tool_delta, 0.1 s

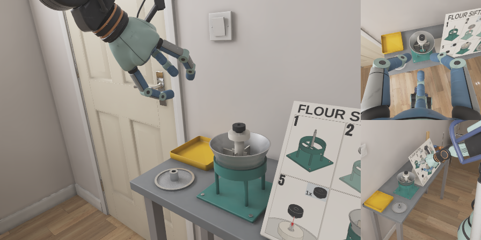R -19 111 547, 58 70 41, 21 36 -91, 45, tips 0 -31 147, 27 15 147, -26 15 147. Base. Camera 457, -3 34 94, 100 9 0

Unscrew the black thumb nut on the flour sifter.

R500500501500500500500t500500500i500500500m500501500 B555496501
